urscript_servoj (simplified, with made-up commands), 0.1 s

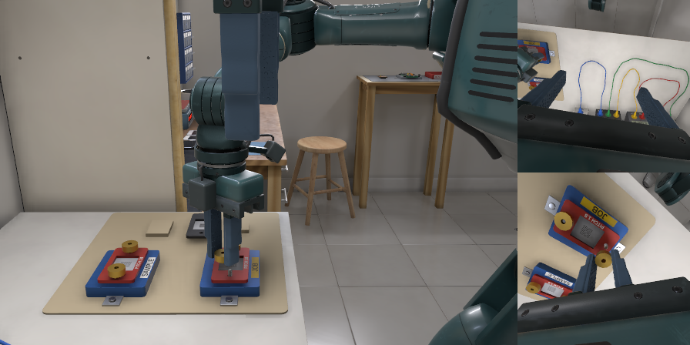R joints 90 14 -106 94 -91 73 -155, 428 -5 62, 1 1 -100, -82 58 0, 24. L joints -20 134 39 120 132 -79 49, 349 227 314, 0 0 -100, 0 100 0, 110. Torso joints 386. Base. Camera 302 564 376, 12 -94 -32, -99 -13 0
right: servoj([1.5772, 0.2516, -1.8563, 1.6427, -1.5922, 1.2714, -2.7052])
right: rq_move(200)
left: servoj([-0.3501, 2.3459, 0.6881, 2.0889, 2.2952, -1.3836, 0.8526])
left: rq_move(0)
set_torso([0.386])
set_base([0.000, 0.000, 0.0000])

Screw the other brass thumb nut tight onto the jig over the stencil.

right: servoj([1.5633, 0.2557, -1.8718, 1.6668, -1.6112, 1.2619, -2.7417])
right: rq_move(254)
